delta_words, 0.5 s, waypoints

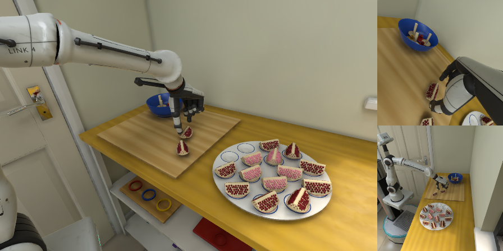R -48 375 702, 0 100 -1, 38 1 92, 48, tips 21 19 177, 21 114 178, 9 61 106, -14 58 94, -30 55 85. Base. Camera 452, -4 48 88, 100 9 0

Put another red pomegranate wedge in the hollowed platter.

R down 33 close 10t500506500i500495500m500500500r500500500l500501499 B500500500
